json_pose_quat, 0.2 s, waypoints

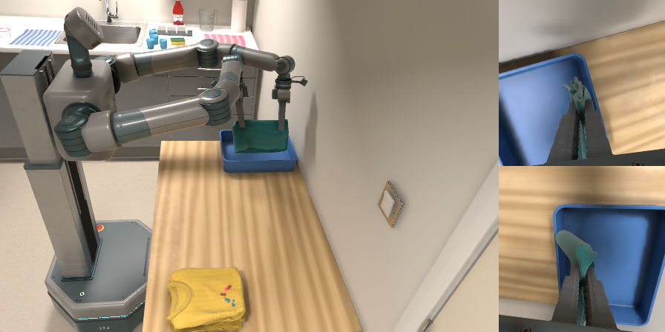R 635 98 989, 21 -13 -97, 13 99 -10, 9. L 802 77 989, 3 -24 -97, -13 -96 23, 9. Base. Camera 425 -1243 1798, 15 78 -61, 99 -13 8
{"right": {"position": [0.635, 0.098, 0.989], "rotation": [0.109, 0.061, 0.990, -0.059], "gripper": 0.009}, "left": {"position": [0.802, 0.077, 0.989], "rotation": [0.120, 0.990, -0.063, 0.024], "gripper": 0.009}, "base": [0.000, 0.000, 0.000]}

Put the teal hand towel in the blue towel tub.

{"right": {"position": [0.640, 0.099, 0.953], "rotation": [0.110, 0.045, 0.991, -0.061], "gripper": 0.005}, "left": {"position": [0.807, 0.074, 0.952], "rotation": [0.157, 0.984, -0.081, 0.020], "gripper": 0.005}}
